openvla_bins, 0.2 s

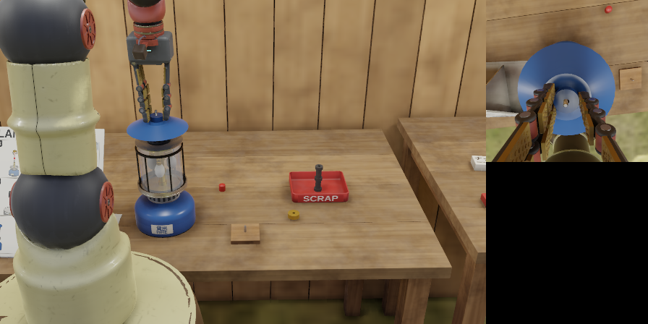R -197 -117 1309, 1 88 48, 100 2 -7, 29. Base. Camera 825, -1 -88 -48

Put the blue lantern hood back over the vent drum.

128 130 129 128 128 128 41 128 128 128
